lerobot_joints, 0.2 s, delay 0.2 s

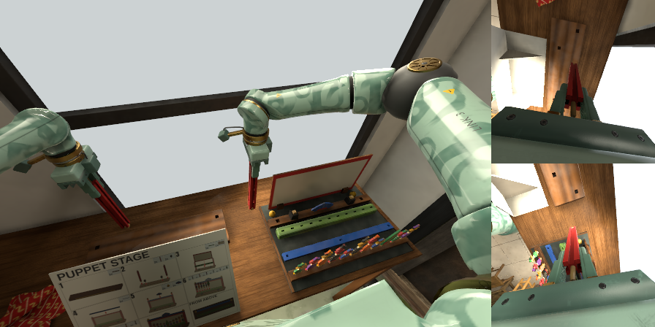R joints 100 32 -114 90 -107 84 -54, 484 -176 333, 1 0 -100, 100 -8 1, 24. L joints 79 35 -81 66 114 -107 -30, 556 282 324, 0 1 -100, 100 -7 0, 24. Torso joints 557. Base. Camera 96 -24 759, 69 -22 -69, -31 -95 0
{"right_j1.pos": 99.7, "right_j2.pos": 32.3, "right_j3.pos": -113.6, "right_j4.pos": 90.4, "right_j5.pos": -106.9, "right_j6.pos": 84.2, "right_j7.pos": -54.2, "right_grip.pos": 21, "left_j1.pos": 78.9, "left_j2.pos": 35.1, "left_j3.pos": -80.6, "left_j4.pos": 65.8, "left_j5.pos": 114.0, "left_j6.pos": -107.3, "left_j7.pos": -30.0, "left_grip.pos": 21, "t1.pos": 556.9, "forward.pos": 0.0, "left.pos": 0.0, "turn_left.pos": 0.0}

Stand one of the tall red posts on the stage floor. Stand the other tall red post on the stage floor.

{"right_j1.pos": 99.7, "right_j2.pos": 32.7, "right_j3.pos": -113.6, "right_j4.pos": 90.6, "right_j5.pos": -106.9, "right_j6.pos": 84.0, "right_j7.pos": -54.3, "right_grip.pos": 0, "left_j1.pos": 79.0, "left_j2.pos": 35.1, "left_j3.pos": -80.7, "left_j4.pos": 66.0, "left_j5.pos": 114.0, "left_j6.pos": -107.4, "left_j7.pos": -29.6, "left_grip.pos": 0, "t1.pos": 556.9, "forward.pos": 4.5, "left.pos": 79.2, "turn_left.pos": 2.8}
